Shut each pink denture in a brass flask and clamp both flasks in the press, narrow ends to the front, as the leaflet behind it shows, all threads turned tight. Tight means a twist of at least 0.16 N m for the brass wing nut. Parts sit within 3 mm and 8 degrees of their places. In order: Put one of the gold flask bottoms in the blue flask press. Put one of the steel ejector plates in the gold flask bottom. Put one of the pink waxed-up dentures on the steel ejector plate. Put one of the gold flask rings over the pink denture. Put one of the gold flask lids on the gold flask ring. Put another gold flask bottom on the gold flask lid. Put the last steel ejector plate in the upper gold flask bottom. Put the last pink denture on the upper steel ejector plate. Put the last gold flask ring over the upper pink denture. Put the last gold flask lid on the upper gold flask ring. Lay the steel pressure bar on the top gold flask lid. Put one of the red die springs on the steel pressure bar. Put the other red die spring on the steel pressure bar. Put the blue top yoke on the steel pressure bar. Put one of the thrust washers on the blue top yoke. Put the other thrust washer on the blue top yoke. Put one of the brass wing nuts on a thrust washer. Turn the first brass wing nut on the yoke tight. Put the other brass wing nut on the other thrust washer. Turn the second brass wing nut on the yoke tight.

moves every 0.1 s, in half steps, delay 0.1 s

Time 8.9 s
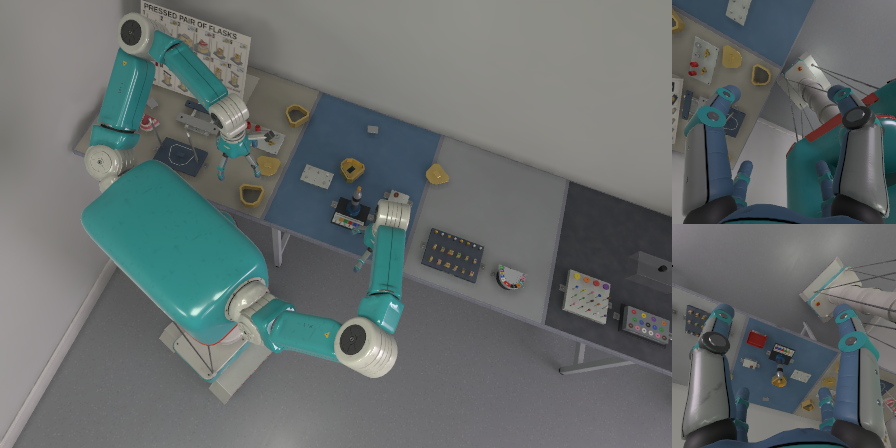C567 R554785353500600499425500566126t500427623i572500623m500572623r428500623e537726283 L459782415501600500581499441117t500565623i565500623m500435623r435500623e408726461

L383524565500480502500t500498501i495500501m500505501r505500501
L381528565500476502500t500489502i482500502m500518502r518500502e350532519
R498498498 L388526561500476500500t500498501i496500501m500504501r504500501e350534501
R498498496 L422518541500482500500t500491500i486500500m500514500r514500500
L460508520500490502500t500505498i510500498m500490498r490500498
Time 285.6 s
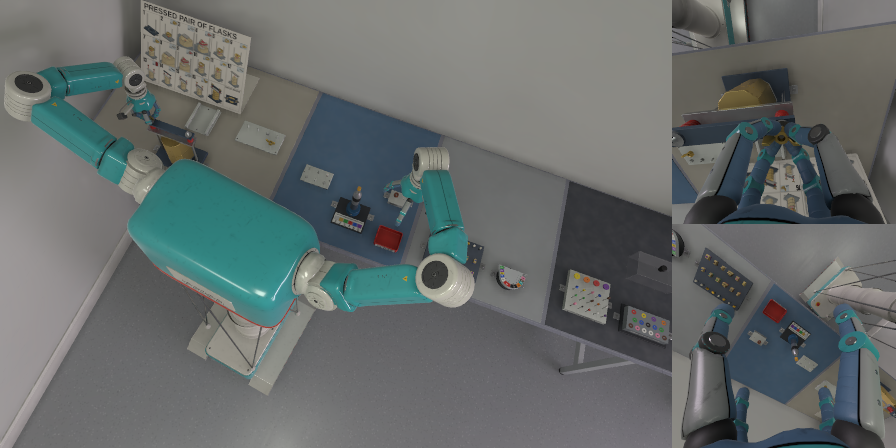C567 R579785388500600499412500547126t500427623i572500623m500572623r428500623e579725317 L377839482499600499404499472010t500510624i513500623m500487624r490500622e336753434

L502502502500598498500t501490495i481496489m505521488r508496496
L502502502500610498500t501491495i481496489m505521488r508496496
L502502500500612498500t501491495i481496489m505521488r508496496
L502502500500612498500t501491495i481496489m505521488r508496496
L502502498500612500500t501491495i481496489m505521487r508496496
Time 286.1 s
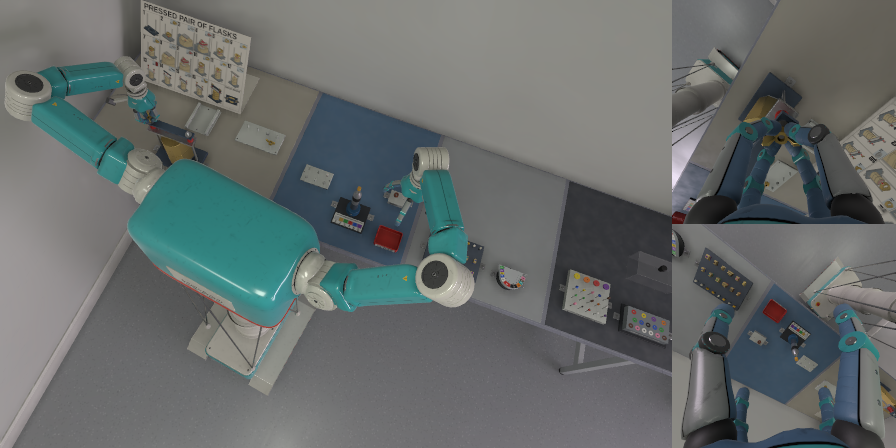C567 R579785389500600499412500547126t500427623i572500623m500572623r428500623e579725317 L377839482499600499416500555010t500510624i513500623m500487624r490500622e336754434

L502502498500612500500t501491495i481496489m505521487r508496496
L502502498500614498500t501491495i481496489m505521487r508496496
L500502498500612498500t501491495i481496489m505521487r508496496
L500502496500612498500t501491495i481496489m505521487r508496496
L500502496500610500500t501491495i481496489m505521487r508496496
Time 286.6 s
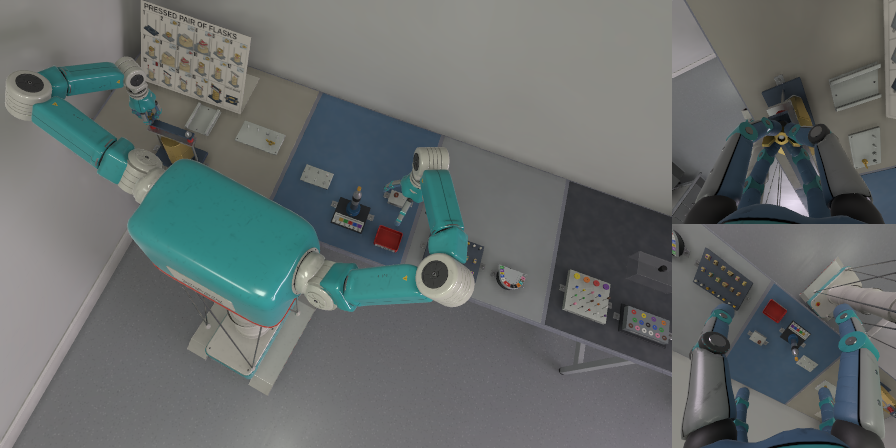C567 R579785389500600499412500547126t500427623i572500623m500572623r428500623e579725317 L378839482499600499504501600010t500510623i513500623m500487624r490500622e336754434

L498502496500612500500t501491495i481496489m505521488r508496496
L498502496500612498500t501491495i481496489m505521488r508496496
L498502496498610498500t501491495i481496489m505521488r508496496
L496502496498610500500t501491495i481496489m505521488r508496496
L496502498500610500500t501491495i481496489m505521488r508496496
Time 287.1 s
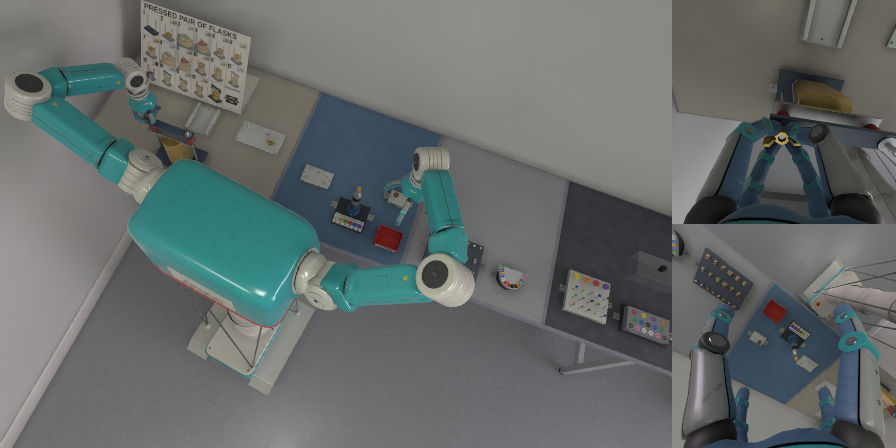C567 R579785389500600499412500547126t500427623i572500623m500572623r428500623e579725317 L378839482499600500587501549010t500510623i513500623m500487624r489500622e336753434

L496502498500612498500t501491496i481496490m505521488r509496496
L496502498500612498500t501490496i481496490m505521488r509496496
L496502498500612498500t501490495i481496489m505521488r509496495
L494502498498612500500t501490495i482496489m505521488r510496495
L494502498498610500500t501490495i482496490m505521488r510496495
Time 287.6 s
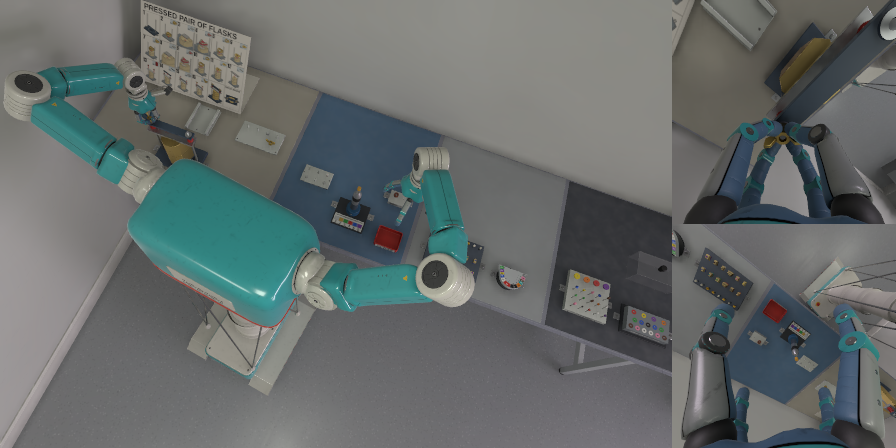C567 R579785389500600499412500547126t500427623i572500623m500572623r428500623e579725317 L378839481499600500587501451010t500511624i512500623m500487624r488500623e336753434

L494502500500612500500t501490495i482496490m505521488r510496495
L494502500500612498500t501490495i482496490m505521488r510496495
L494502502500612498500t501490494i482496489m505521488r510496495
L494502502500612500500t501490495i482496489m505521488r510496495
L496502502500604500500t501490495i482496489m505521488r510496495
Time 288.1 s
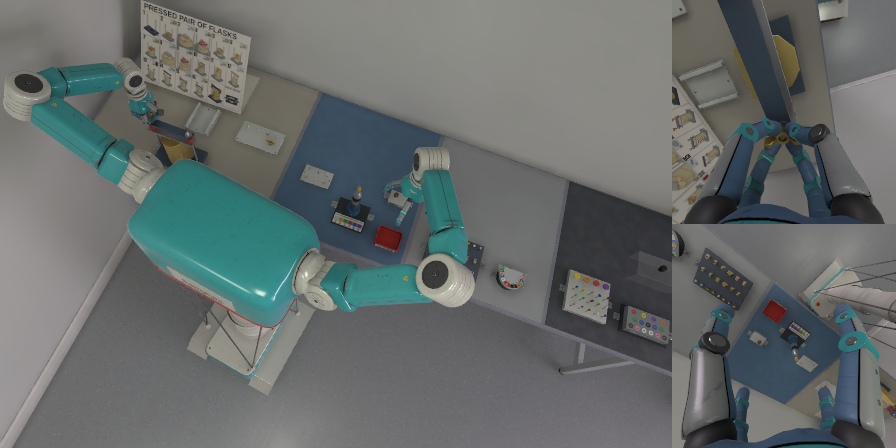C567 R579785389500600499412500547126t500427623i572500623m500572623r428500623e579725317 L377839481500600499504499400010t500511624i512500623m500487623r489500623e336753434

L496502502500566500500t501490495i482496489m505521488r510496495
L496502502500524500500t501490495i482496490m505521488r510496495
Lt501490495i482496490m505521488r510496495
Lt501490495i482496490m505521488r510495495
L498498500t501490495i482496490m505521489r510495495
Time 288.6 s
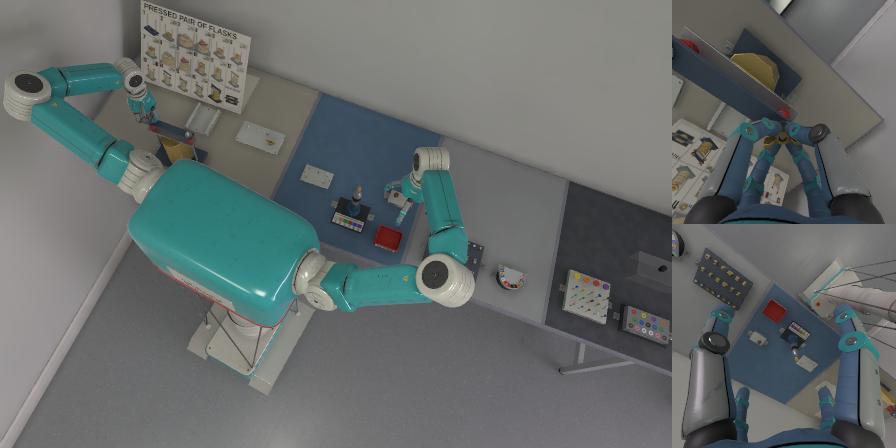C567 R579785389500600499412500547126t500427623i572500623m500572623r428500623e579725317 L377839482499600499456499410010t500511624i512500623m500487624r489500622e336753434

Lt501490495i482496490m505521489r510495495
Lt501490495i482496490m505521488r510495495
Lt501490495i482496490m505521488r510495495
L500498500t501490495i482496490m505521488r510495495
Lt501490495i482496490m505521488r510495495
Lt501490495i482496490m505521488r510495495
Lt501490495i482496490m505521488r510495495
Lt501490495i483498490m503520488r509497495
Lt501495498i491498496m502510495r505498498
Lt500501500i501500500m500500501r499500500
Lt500502500i502500500m500498500r498500500
Lt500503500i503500500m500497500r497500500
Lt500503500i503500500m500497499r496500500
Lt500506499i505500500m500496499r495500500
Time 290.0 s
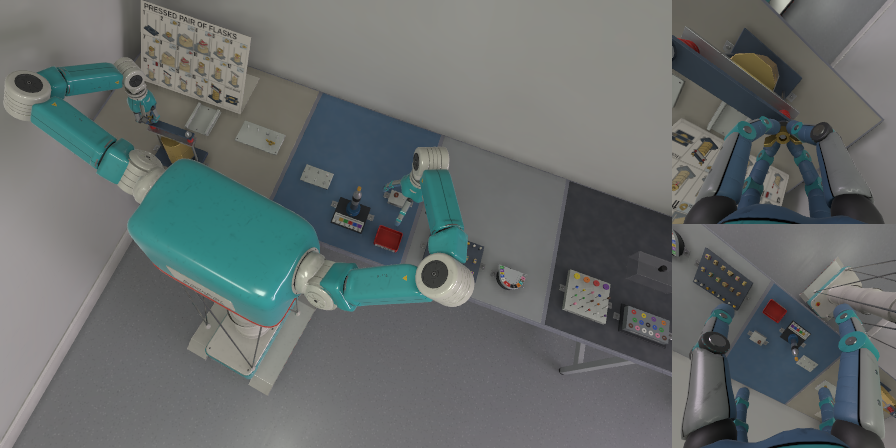C567 R579785389500600499412500547126t500427623i572500623m500572623r428500623e579725317 L377839482499600499456499410016t500514624i515500623m500484624r486500623e336753434

L498498498t500504499i502500500m500498499r498500500
Lt500502499r499500500
hold
hold
L500490500
L502476502
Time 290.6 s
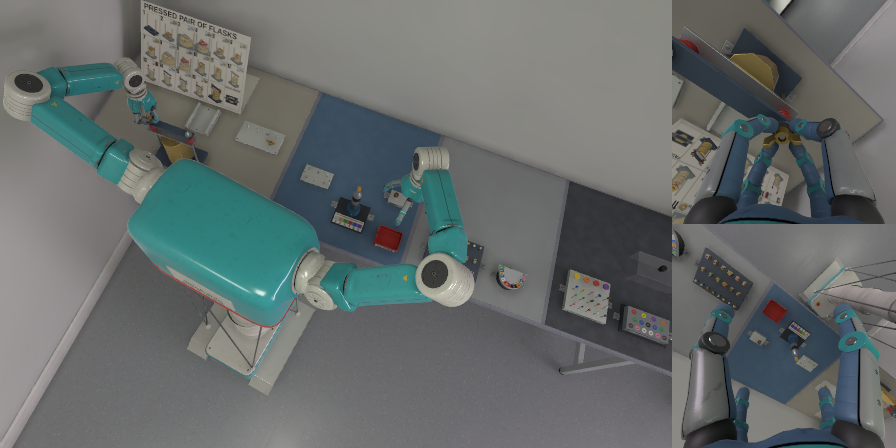C567 R579785389500600499412500547126t500427623i572500623m500572623r428500623e579725317 L377839482499600499456499410022t500518623i518500623m500482623r483500623e336753434

L502470502500494500500
L500472500500486500500
L500480500500458500500
L500490498500418502500
L500496498500394502500
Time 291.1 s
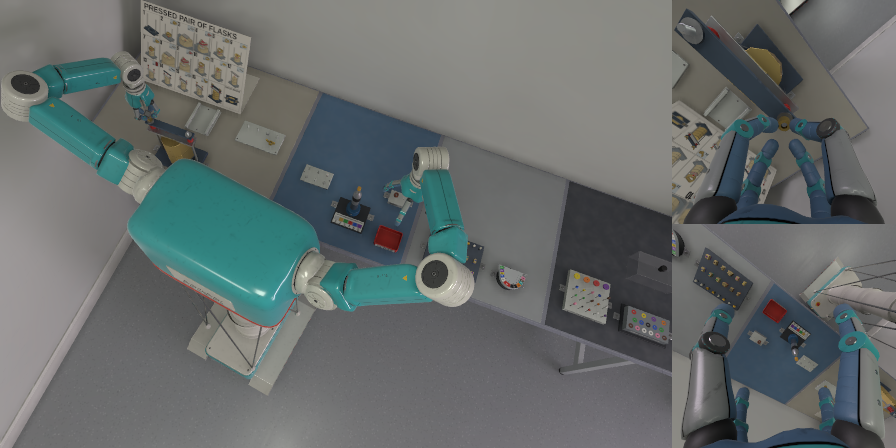C567 R579785389500600499412500547126t500427623i572500623m500572623r428500623e579725317 L377834482499600500478499402022t500518623i518500623m500482623r483500623e336751432

L500498500500388500500
L498498500500386500500
L498498498500386502500
L500498498500386502500
L500498498500386500500
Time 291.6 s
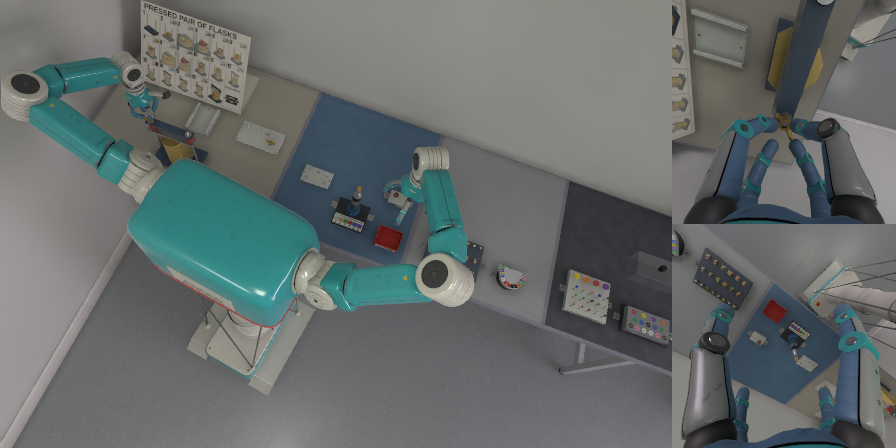C567 R579785389500600499412500547126t500427623i572500623m500572623r428500623e579725317 L377833482499600499573501432022t500518623i518500623m500482623r483500623e336751432

L500498500500386500500
L500498500500386502500
L500498498500386502500
L500498498500386502500
L500498500500386500500
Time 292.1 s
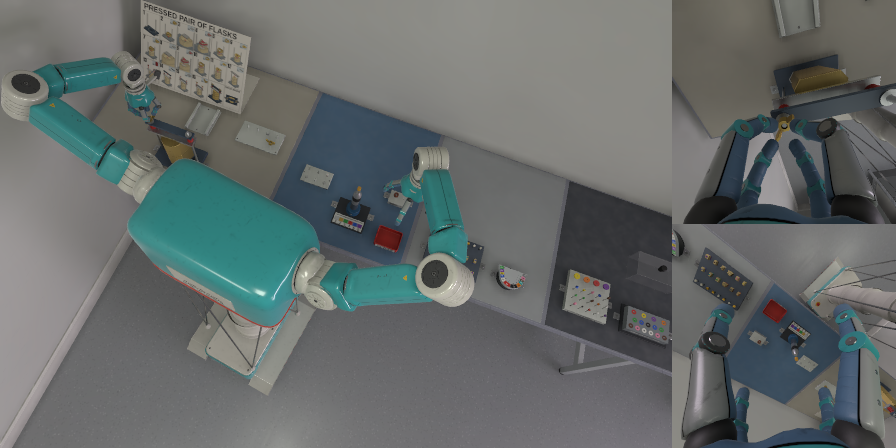C567 R579785389500600499412500547126t500427623i572500623m500572623r428500623e579725317 L377834482499600499595502531022t500518623i518500623m500482623r483500623e336751432

L500498500500388500500
L498498500500386502500
L498498498500386502500
L500496498500386502500
L500496498500386502500
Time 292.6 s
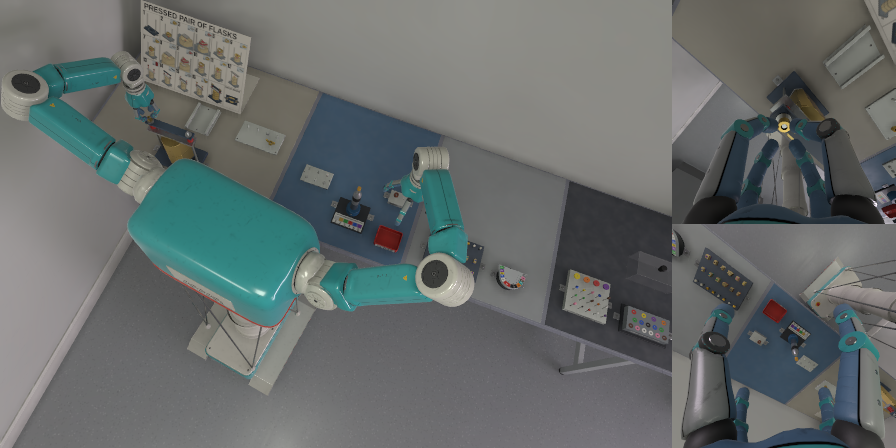C567 R579785389500600499412500547126t500427623i572500623m500572623r428500623e579725317 L377834482499600499520501598022t500518623i518500623m500482623r483500623e336750432

L500498500500386502500
L500498500500386502500
L500498500500386502500
L500498498500386500500
L498506498500416500500
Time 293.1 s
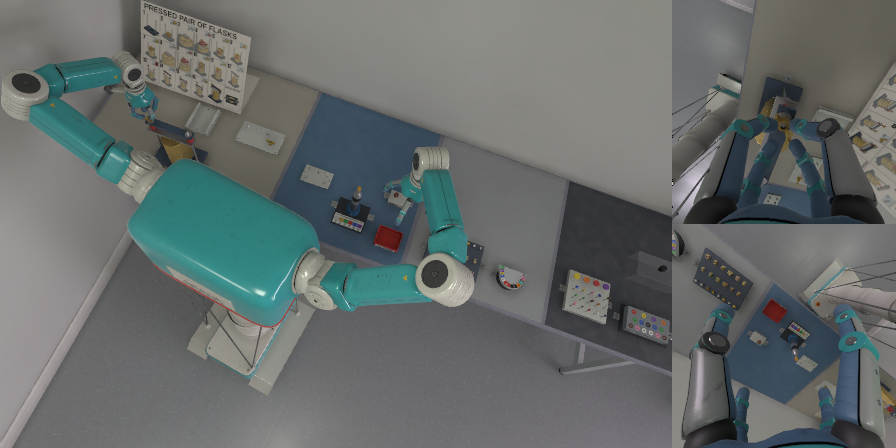C567 R579785389500600499412500547126t500427623i572500623m500572623r428500623e579725317 L377833482499600499425500566022t500518623i518500623m500482623r483500623e336750432

L498516498500462500500
L500520500500502500500
L500518500500530500500
L500512498500560500500
L500504498500588500500
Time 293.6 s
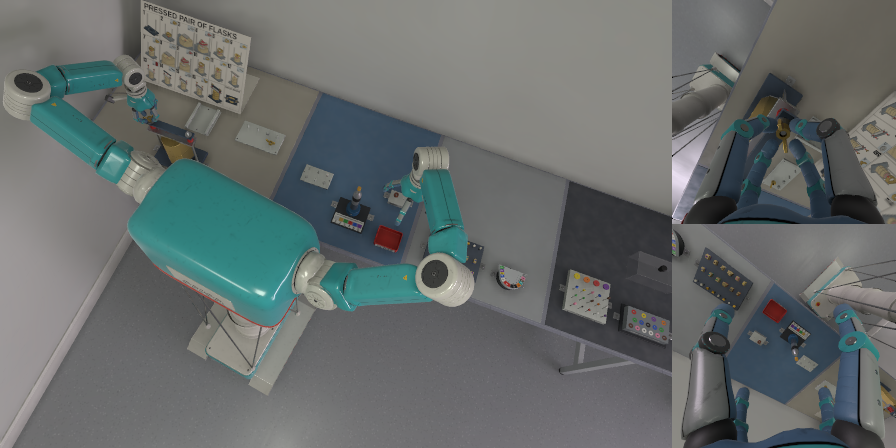C567 R579785389500600499412500547126t500427623i572500623m500572623r428500623e579725317 L377838482499600499418500557022t500518623i518500623m500482623r483500623e336752433

L500500500500604498500
L498498500500610498500
L498498500500612498500
L500498500502612498500r500500501
L500498500502612498500
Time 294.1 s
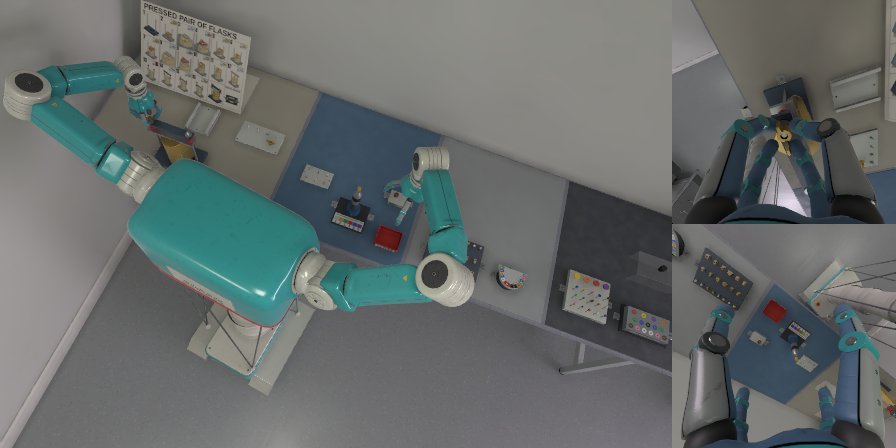C567 R579785389500600499412500547126t500427623i572500623m500572623r428500623e579725317 L377838482499600499501501600022t500518623i518500623m500482623r482500623e336752434

L500498500500612500500
L500500500500612500500i499500499
L500500498500612498500
L498498498500610498500r500500499
L498498498500610498500
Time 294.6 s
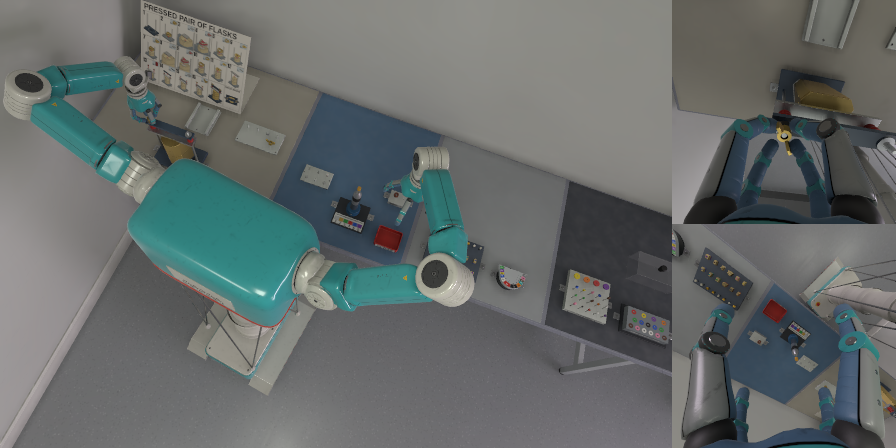C567 R579785389500600499412500547126t500427623i572500623m500572623r428500623e579725317 L377838482499600499586501550022t500518623i517500623m500482623r482500624e336752434

L500498500500612498500
L500498500500612500500
L498498498500614500500r501500500
L498498498500612498500i500500501
L498498500500610498500
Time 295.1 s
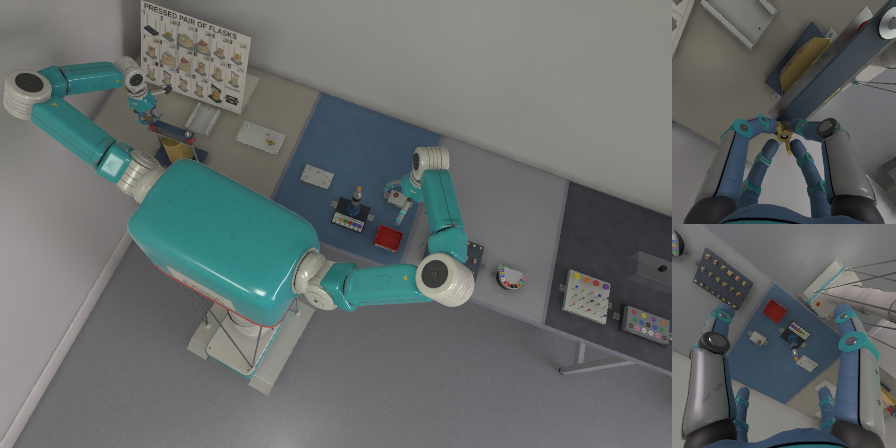C567 R579785389500600499412500547126t500427623i572500623m500572623r428500623e579725317 L377839482499600499587501451022t500518623i517500623m500482623r482500623e336752434

L498498500500612498500
L500498500500612500500
L500498500500612500500
L500498500500612498500
L498498500500612498500i499500499
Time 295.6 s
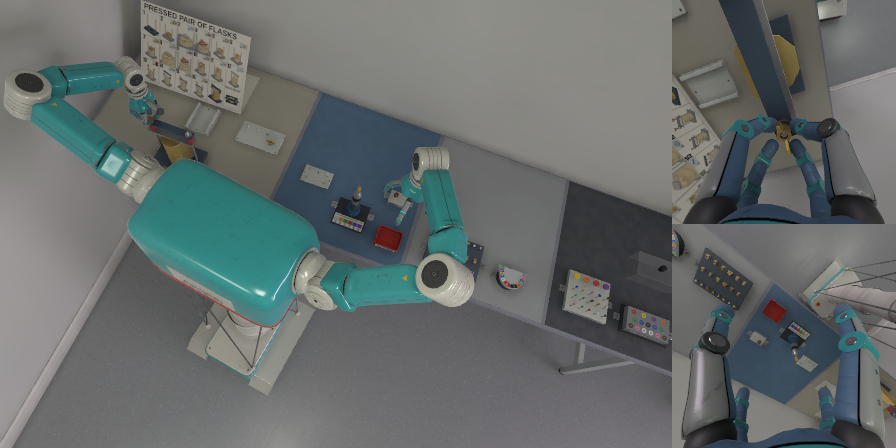C567 R579785389500600499412500547126t500427623i572500623m500572623r428500623e579725317 L377839482498600499503499400022t500518623i518500624m500482623r483500623e336752434

L498498500500584498500
L500498500500538500500
hold
Li498500499
hold
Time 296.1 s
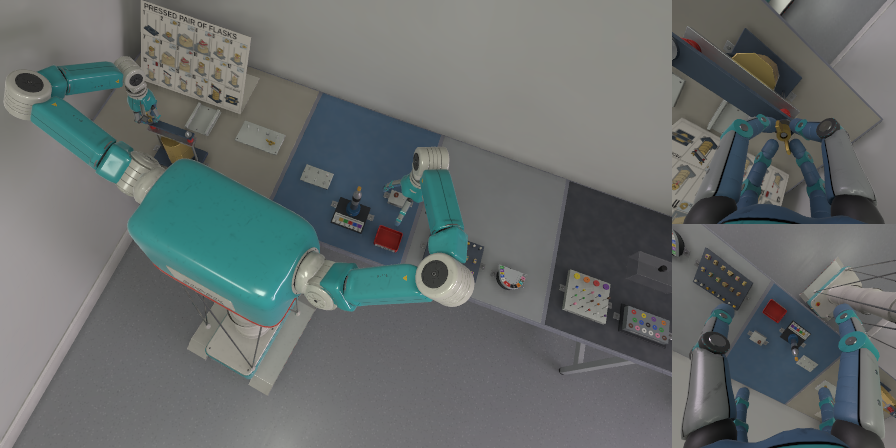C567 R579785389500600499412500547126t500427623i572500623m500572623r428500623e579725317 L377839482499600499456499410022t500518623i518500623m500482623r483500623e336752434

L500492500500486500500
L500484500500464500500
L500476500500442500500
L500474498500426500500i500500501
L500480498500412502500
